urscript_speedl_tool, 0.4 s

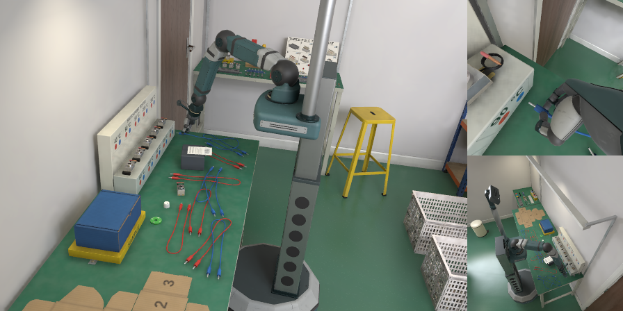R -189 994 2058, -35 85 -40, 8 46 89, 0, tips 18 36 106, 18 57 108, 7 46 62. Base. Camera 1824, 4 47 88, 100 -8 0

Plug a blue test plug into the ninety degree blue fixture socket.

speedl(in_tool([0.043, 0.001, 0.012, 0.00, 0.03, 0.00]), a=5)
rq_move(255)
set_thumb([0.000, 0.000, 0.000])
set_index([0.000, 0.000, 0.000])
set_middle([0.000, 0.000, 0.000])
set_base([0.000, 0.000, 0.000])
